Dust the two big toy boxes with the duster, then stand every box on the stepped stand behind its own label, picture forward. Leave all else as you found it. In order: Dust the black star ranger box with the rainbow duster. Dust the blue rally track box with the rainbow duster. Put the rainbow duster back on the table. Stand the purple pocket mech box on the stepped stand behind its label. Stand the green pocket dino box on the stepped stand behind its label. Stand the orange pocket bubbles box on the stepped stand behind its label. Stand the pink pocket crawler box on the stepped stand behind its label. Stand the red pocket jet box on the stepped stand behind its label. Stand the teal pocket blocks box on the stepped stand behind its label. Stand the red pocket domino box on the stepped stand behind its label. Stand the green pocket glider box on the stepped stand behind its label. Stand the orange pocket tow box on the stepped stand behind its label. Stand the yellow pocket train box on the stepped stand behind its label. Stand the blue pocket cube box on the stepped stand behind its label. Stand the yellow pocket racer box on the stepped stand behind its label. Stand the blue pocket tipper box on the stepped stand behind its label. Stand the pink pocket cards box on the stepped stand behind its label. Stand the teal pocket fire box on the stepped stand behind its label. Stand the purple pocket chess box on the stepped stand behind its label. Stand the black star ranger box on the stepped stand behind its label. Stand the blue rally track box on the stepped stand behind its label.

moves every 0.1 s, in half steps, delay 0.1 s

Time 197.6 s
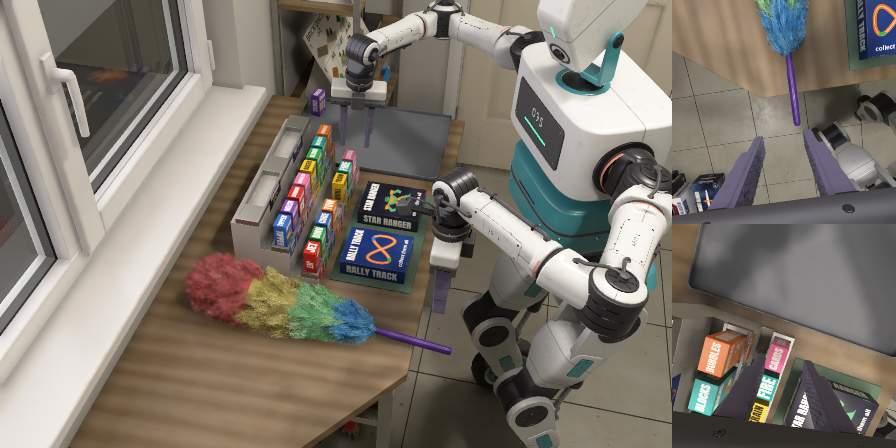C542 R510783635495600503600505493048e568724688 L547768490500600500526500597050e598707435

R507504616513450510500
R490504618515450509500
R476502618515452509500
R463502616516452508500
R456502613516452508500
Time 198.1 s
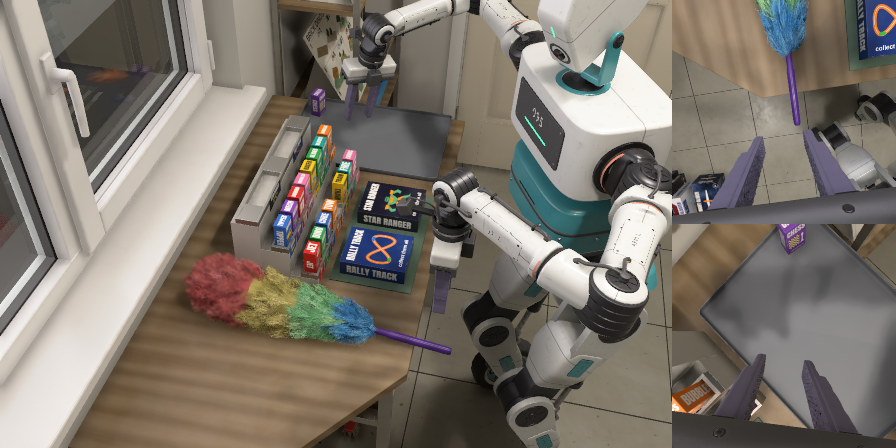C542 R511784670481598509590513542048e590713697 L547768490500600500526500597050e598707435

R447502608519454507500
R440500604519456507500
R432502599519458507500
R429502595519460507500
R436506583519466504500
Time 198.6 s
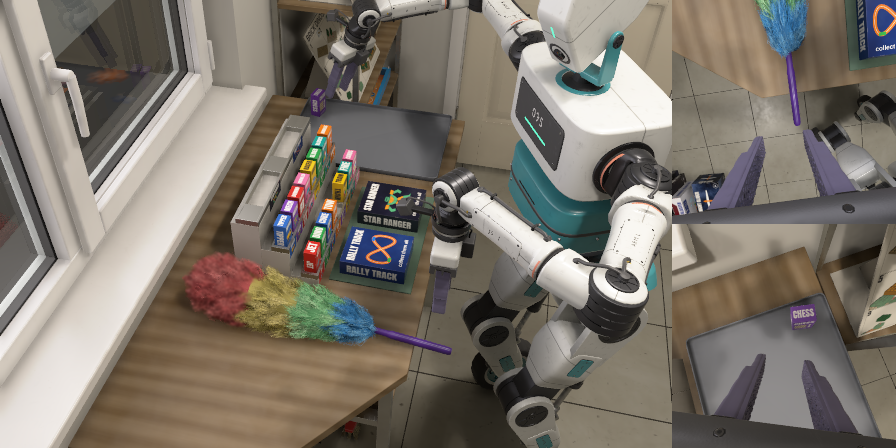C542 R496785700470594515563508577048e590713697 L547768490500600500526500597050e598707435

R447510566516472505500
R465520539510482503500
R483528518506492501500
R492522502
hold
